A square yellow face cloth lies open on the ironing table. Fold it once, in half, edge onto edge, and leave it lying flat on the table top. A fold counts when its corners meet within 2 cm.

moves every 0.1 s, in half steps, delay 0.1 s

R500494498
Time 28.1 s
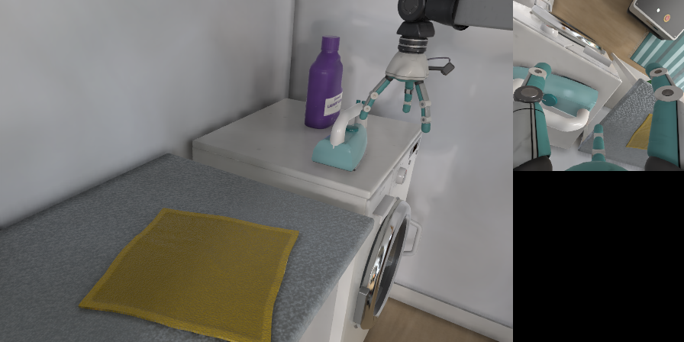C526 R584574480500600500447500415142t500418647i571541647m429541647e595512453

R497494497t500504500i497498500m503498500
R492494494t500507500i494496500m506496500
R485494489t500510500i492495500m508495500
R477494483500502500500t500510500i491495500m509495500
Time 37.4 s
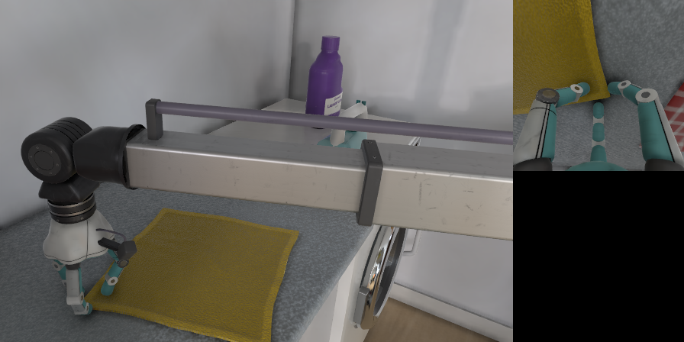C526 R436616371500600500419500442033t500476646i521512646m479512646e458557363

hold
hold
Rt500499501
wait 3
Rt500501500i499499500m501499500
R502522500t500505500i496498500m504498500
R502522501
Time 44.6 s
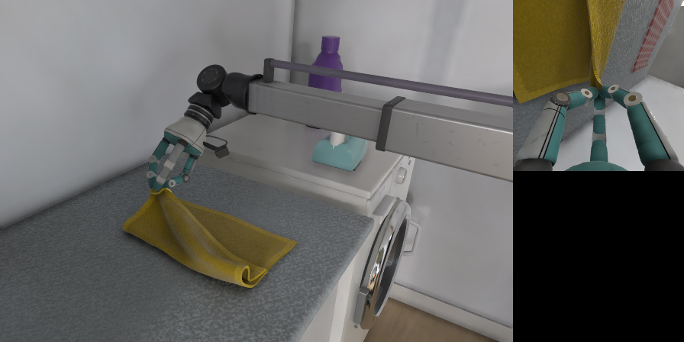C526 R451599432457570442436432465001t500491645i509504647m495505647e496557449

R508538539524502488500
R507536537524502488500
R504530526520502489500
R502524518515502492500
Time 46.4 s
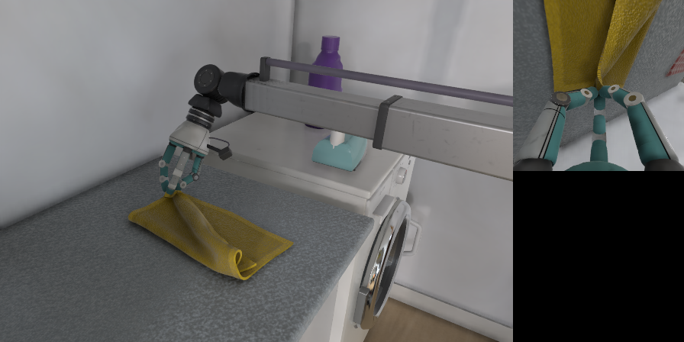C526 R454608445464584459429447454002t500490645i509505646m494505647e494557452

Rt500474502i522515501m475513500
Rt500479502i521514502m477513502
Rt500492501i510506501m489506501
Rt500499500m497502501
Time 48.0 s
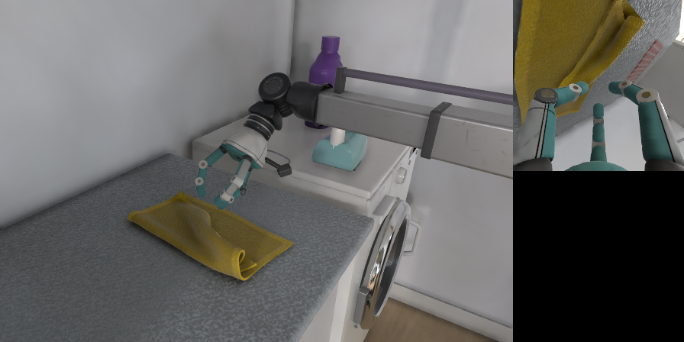C526 R483599417452569445455427448036t500473646i522513646m478513646e529557434

R572520424517488502500t500502500i496498499m504498499
R565528430520488497500t500508497i489494495m510494496
R555534441523488492500t500500501i499500500m500500501
R535536458522492488500i505503502m496503502
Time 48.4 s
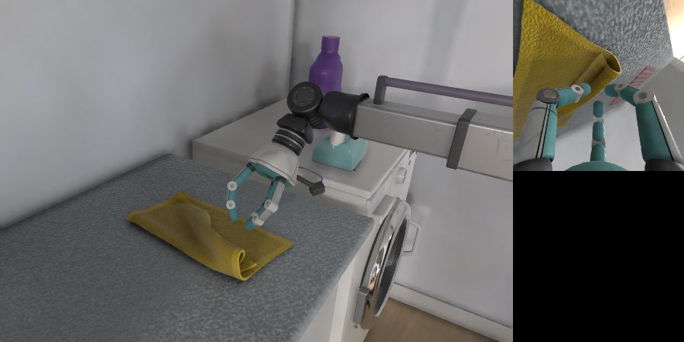C526 R497602403456575450461434436019t500480644i514508643m486508644e542557417

R518532479517496487500
R504522493
Ri502501501
Rm499500500
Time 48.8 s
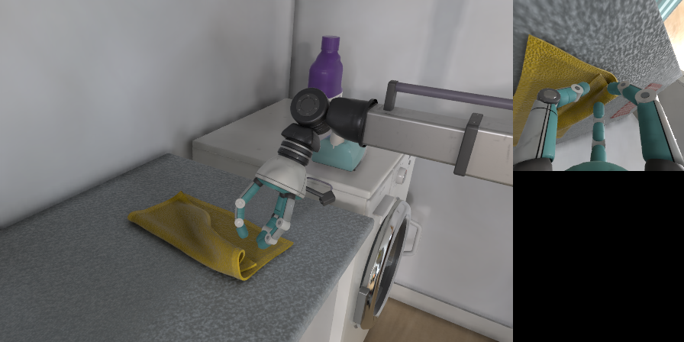C526 R501607399462582457459443429031t500476647i521512646m480512646e544557408

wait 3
R498504499
R498498499e517492529
R500492498e517484529
R500490498e517482529
Re517490529
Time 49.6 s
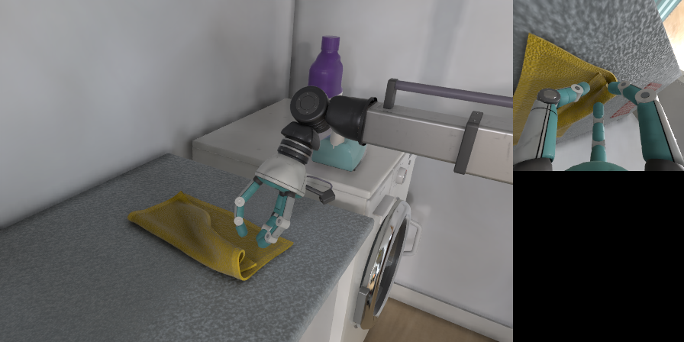C526 R501605399462582457459443429032t500476647i521513647m479512646e544556408

hold
R498506499
hold
hold
R497518497508502492500
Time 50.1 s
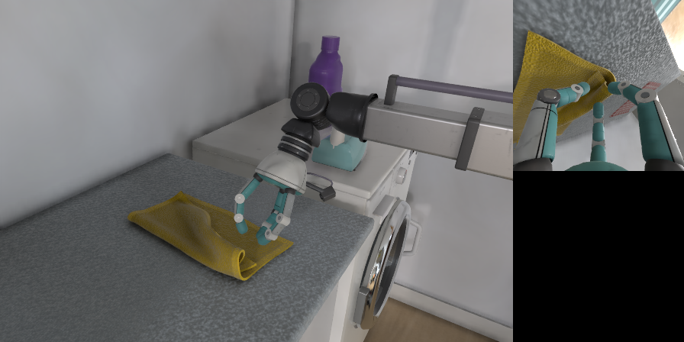C526 R501604399462582457459443429032t500476647i521513647m479512646e544555408

R494528493516504482500
R487534489519508477500
R485532487517512477500
R482532486515514478500
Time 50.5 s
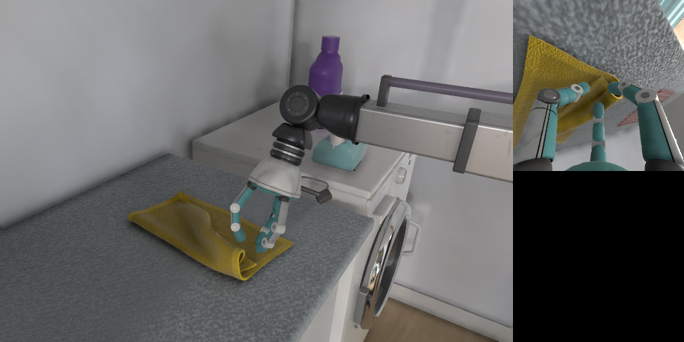C526 R500608398470589466450455426032t500476647i521513647m479512646e539554404

R482530484513514478500
R482526486515516478500
R485524487516514480500
R487522489516512482500
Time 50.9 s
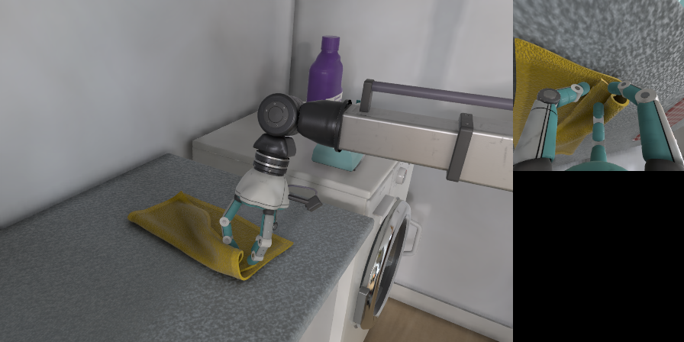C526 R497612396481596478437471428032t500476647i521513647m479512646e531555396

R489522490516508482500
R494520493518504481500
R495516495518500483500
R497514497518500483500
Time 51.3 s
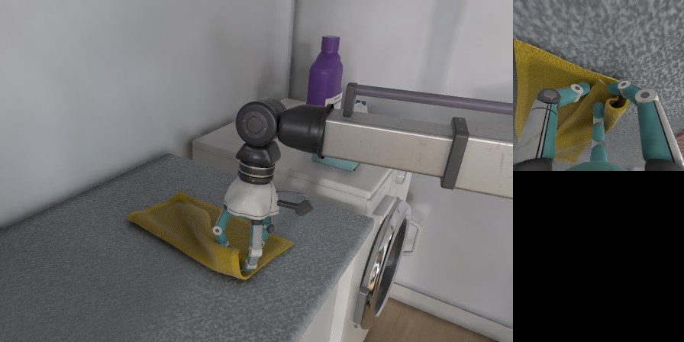C526 R496614395492599491431488429032t500476647i521513647m479512646e523555389

R497514497517500485500
R497514497512500491500
R500512498
hold
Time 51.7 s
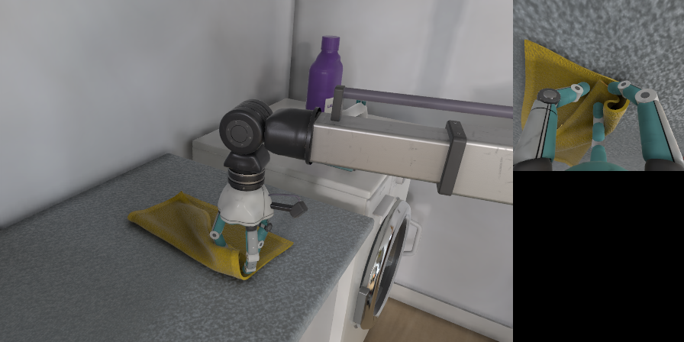C526 R496615395500600501430501428032t500476647i521513647m479512646e517555383

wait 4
R498514499
R498516499
hold
R500514498
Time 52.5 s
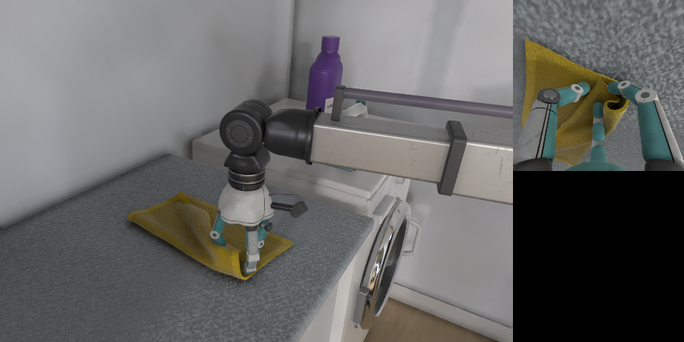C526 R496615395500600501431501428032t500476647i521513647m479512646e517555383

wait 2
R496514499t500502500i499499500
Rt500505500i496497500m503498501
R494514500t500506500i495497500
R494512500t500506500i495497500m504498501
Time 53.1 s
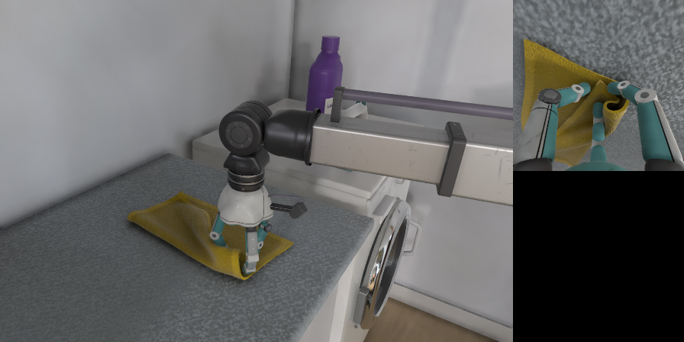C526 R495615395500600501431500428030t500478647i520512647m480511646e517555383

R494512500t500506500i495497500m505497500
R494512500t500506500i495497500m505497500
R494512500t500506500i495497500m505497500
R494512500t500506499i494497499m506497499
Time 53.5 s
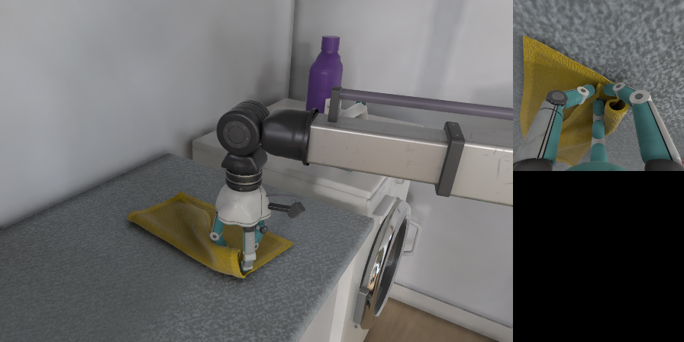C526 R494615395500600501431500428017t500485647i515508647m484509647e516555383

R494512500t500506499i494497499m506497499
R494512501500500498500t500506499i494497499m506497499
Rt500505500i493497499m506497499
Rt500505500i497499499m502499499
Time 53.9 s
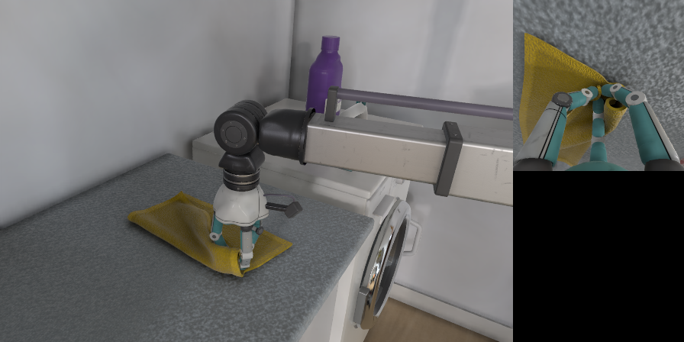C526 R493615395500600501431501428009t500491647i512506648m488507648e515555383

Rt500506499i497499498
Rt500507496i489494494m509495495
R498512499t500518488i474485482m524486484
Rt500528479i463478468m535479470
Rt500531476i461477462m537478465
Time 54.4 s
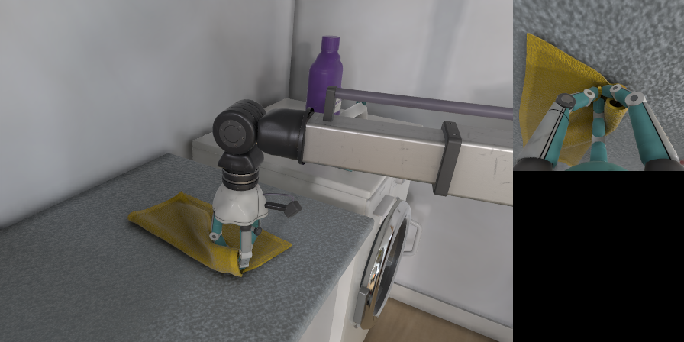C526 R493615396501600500431501428006t500493647i511507648m489507647e515555383

Rt500530477i462477463
hold
R500514498497500503500m536479466
R500512500492500510500
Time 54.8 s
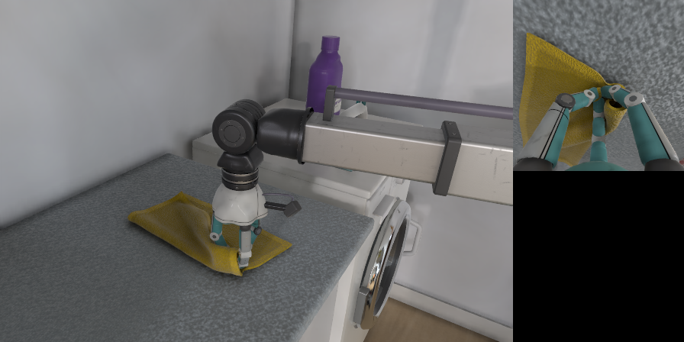C526 R493615396501600500431501428003t500494646i509506647m490506646e514555383

R500510502488500517500
R502506500483500525500
R502502500480500528500
R505496503479498530500
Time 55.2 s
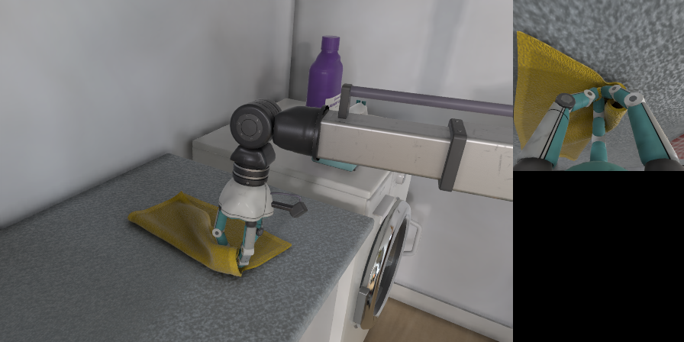C526 R493614396488599491432485429003t500494646i509506647m491506646e521555387

R505492505481498530500
R510488506481496530500
R513482509481494530500
R517478512482492529500
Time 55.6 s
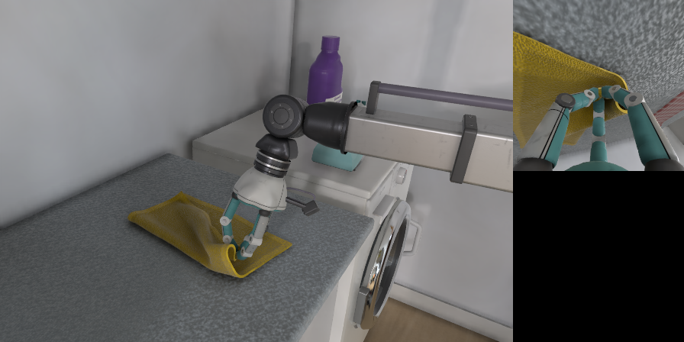C526 R495611396469592477438462431002t500494646i509506647m491506646e533555395

R523476517485490531500
R530476519489488530500
R530478521492488525500
R528486520497488519500
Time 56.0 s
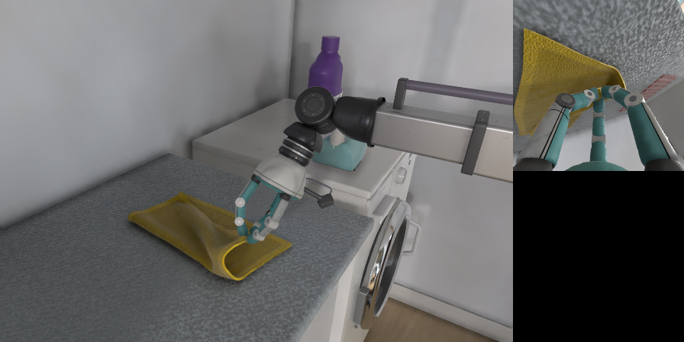C526 R499604400453581465453444432002t500494646i509506647m491506646e546555403

R520494514501492512500
hold
R500504500500498500500
R498506499
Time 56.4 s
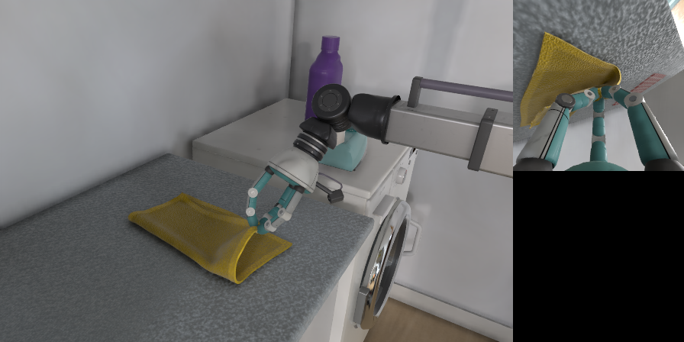C526 R503602402449578463461440430002t500494646i509506647m491506646e553555407

hold
hold
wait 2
R508510506504496499500
R520514516510492500500
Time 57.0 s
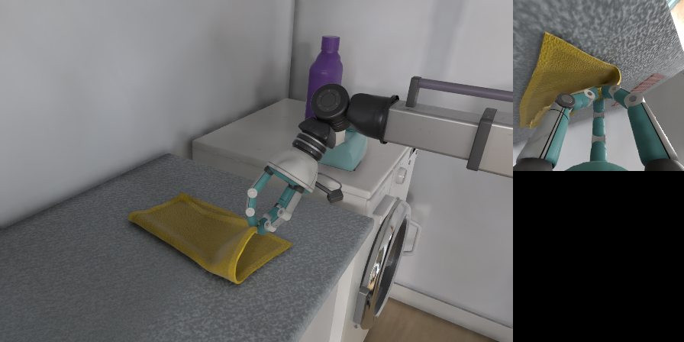C526 R503602402450578462461441430002t500494646i509506647m491506646e552555408

R525520518514488497500
R523522517515488494500
R518524514516490490500
R517526512516492488500
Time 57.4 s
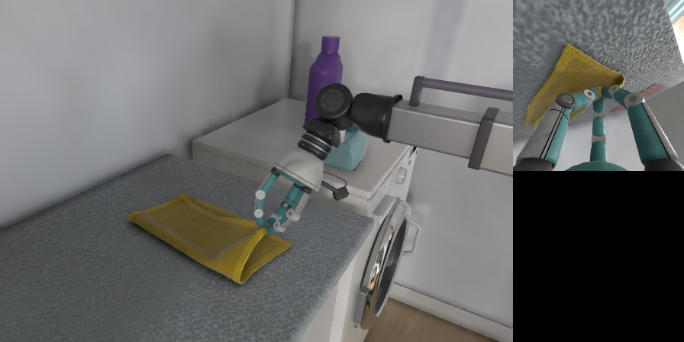C526 R507605406454582465465447423002t500494646i509506647m491506646e554555409

R517526510516492488500
R515526511515492486500
R513526509517492485500
R510524508515492484500
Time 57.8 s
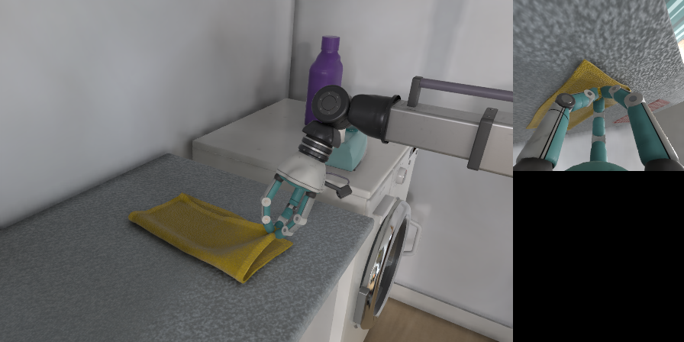C526 R511609409462588472465459416002t500494646i509506647m491506646e553555408

R508520506513494486500
R505516505510496489500
hold
R500508498
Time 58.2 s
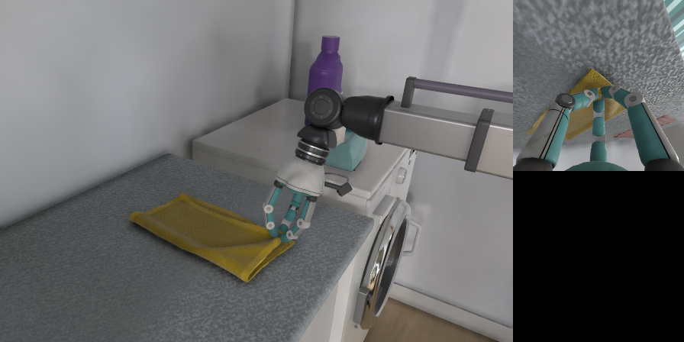C526 R513612411472594479466470411002t500494646i509506647m491506646e550555406

hold
hold
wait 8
R500498500494500508500
R502490501488500517500
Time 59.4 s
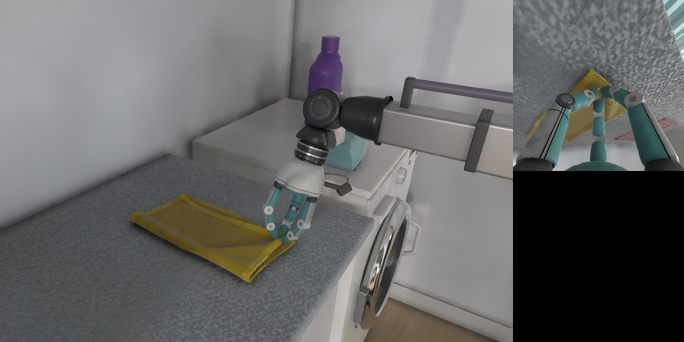C526 R513612411472594479466470411002t500495646i509506647m491506646e549555406

R505484505484500520500
R503484505486500520500
R504490509
R505500511499500502500
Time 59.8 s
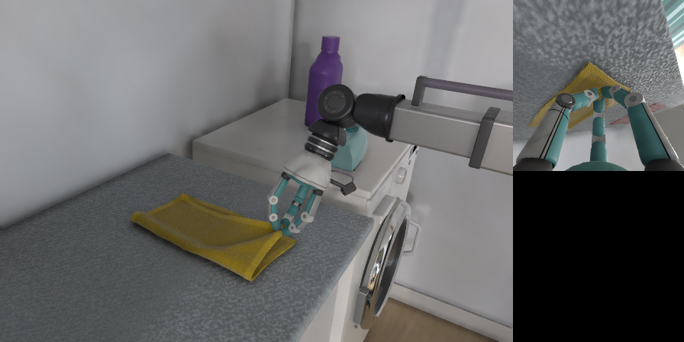C526 R514608412460587471471458414002t500495646i509506647m491506646e556555411

R504514509506500490500
R501522506512500483500
R498522500512500483500
R498518500509500487500
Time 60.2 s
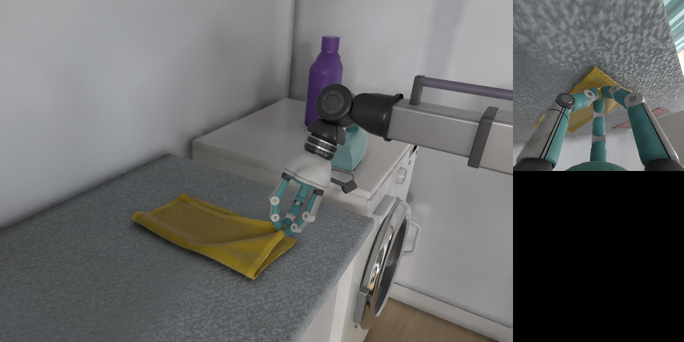C526 R515610414466591475468464412002t500495646i509507647m491506646e555555411

hold
R500508498503500497500
hold
hold
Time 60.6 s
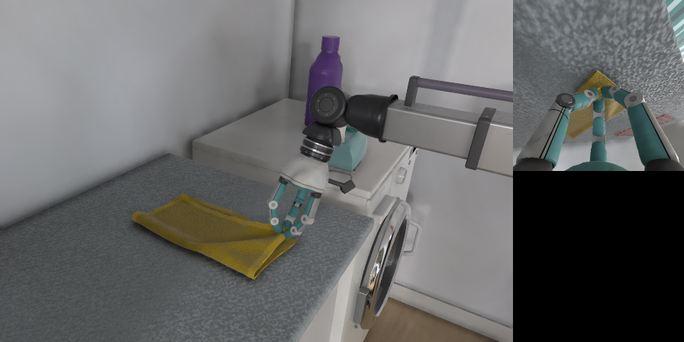C526 R515612414470593478467468411002t500495646i509507647m491506646e553555410

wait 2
Rt500525481i466479469m532481471
Rt500505493i485490487m514491488
Rt500481500i510505498m489506499
Rt500474501i519511500m480512501
Rt500472502i522514501m478514502
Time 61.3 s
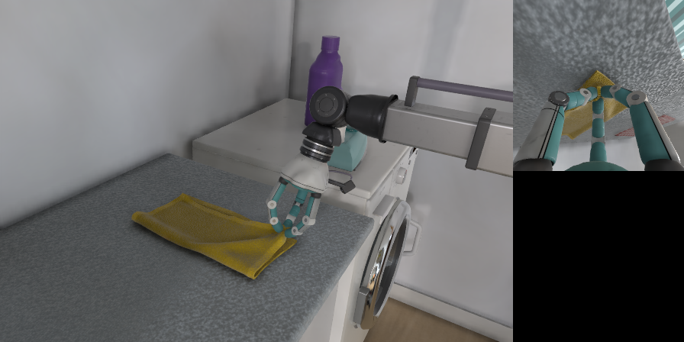C526 R515612414470593478467468411012t500485645i512507645m488507644e553555409

Rt500484500i515509501m485509501
Rt500496500i506503500m495503500
hold
Ri499499500
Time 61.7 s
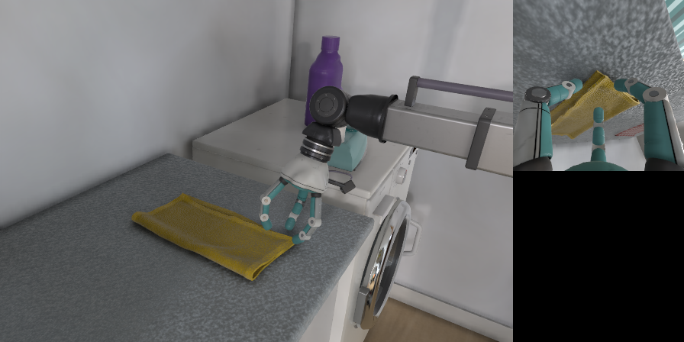C526 R515612414470593478467468411054t500465646i530517646m470518646e553555409

Ri499500500
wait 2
R498500499
R498486499e516482531
R500468498e518464533
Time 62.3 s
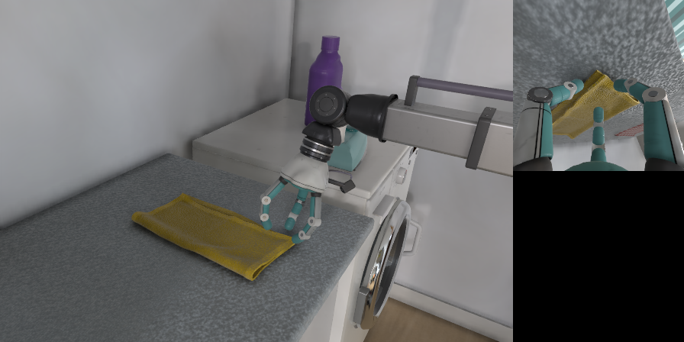C526 R515611414470593478467468411052t500466647i529517646m470517646e553555409

R500456498e520454532
R500452498e518450533
R498458499e516454533
R498472499e518468533
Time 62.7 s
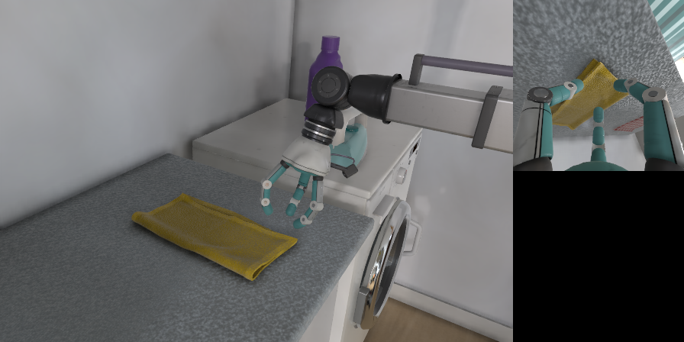C526 R515603414470593478467468411052t500466647i529517646m470517646e552547409

hold
hold
hold
hold
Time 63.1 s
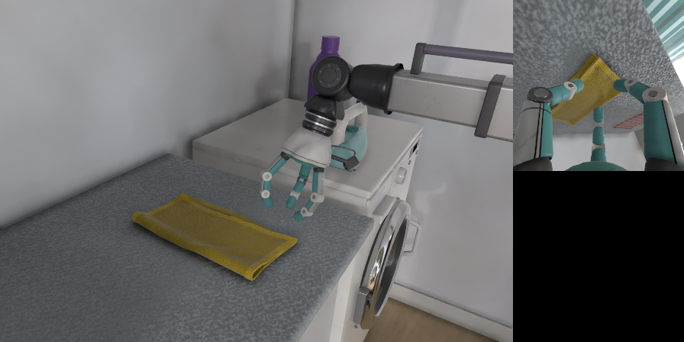C526 R515599414470593478467468411052t500466647i529517646m470517646e552542409

R490506502500502498500t500501500i499499500
R478508510501506496500t500505500i496498500m503498500
R456512523502512491500i496497500m506496500
R437514536503518489500t500505500i496497500m508495500
R419516547504522484500t500505500i496497500m504498500
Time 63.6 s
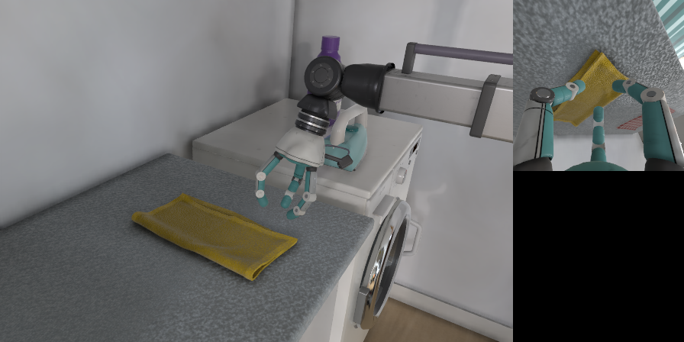C526 R511599416471594480462470413046t500470647i527516646m473516646e547542410

R410516551506524484500t500505500i496498500m504498500
R404516555506526482500t500503499i497498499m503498499
R405516557506528482500t500509496i488493495m512493495
R405514557506528482500t500501500i499500500m501500500
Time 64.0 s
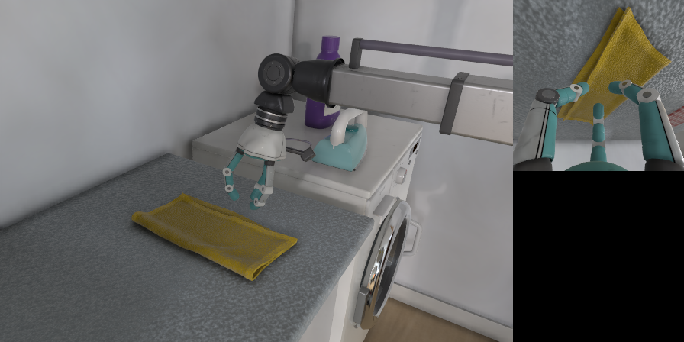C526 R494601426479597487446478419034t500475646i522513646m478513646e526542417

R406514552508526482500t500505499i494497498m505497498
R404512555508526482500t500496503i504503503m495503503
R406512554506526484500t500497501
R414510550505524486500i504502502
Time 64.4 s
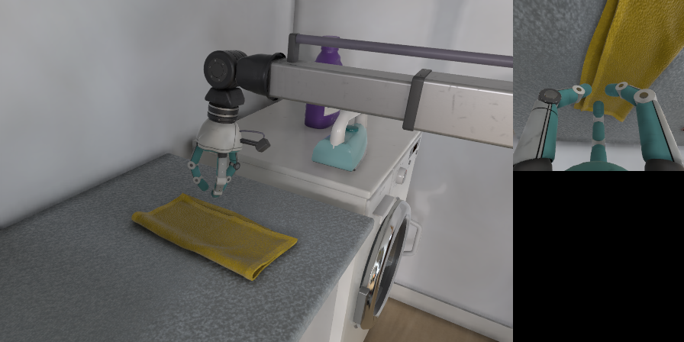C526 R476603438490599495429489430024t500479645i517510645m483510645e501542425

R426510541505520486500
R446508530503516489500
R466508519502510493500
R485508508
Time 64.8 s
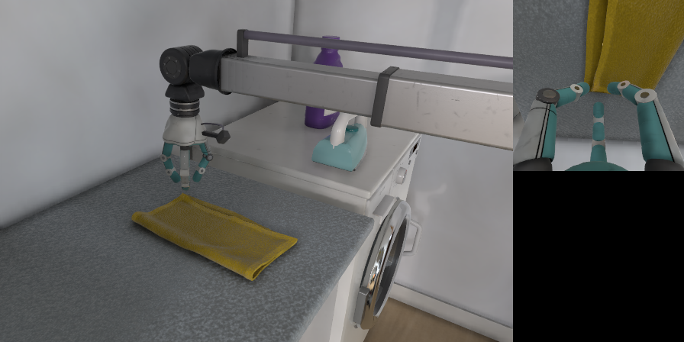C526 R461603447499600499419498441032t500476646i521512647m479512647e481543432

hold
hold
hold
hold
